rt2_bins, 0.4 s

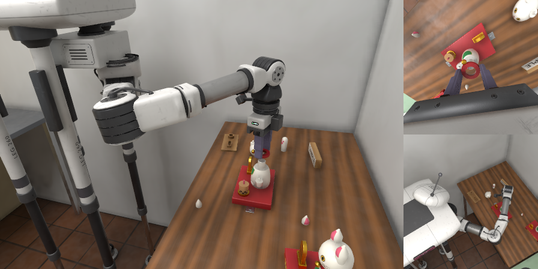R 696 -96 141, 1 0 -100, 42 91 0, 41. Base. Camera 677 -744 531, -21 86 -47, 98 21 -4

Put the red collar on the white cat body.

0 128 128 121 128 128 126 193 128 128 128
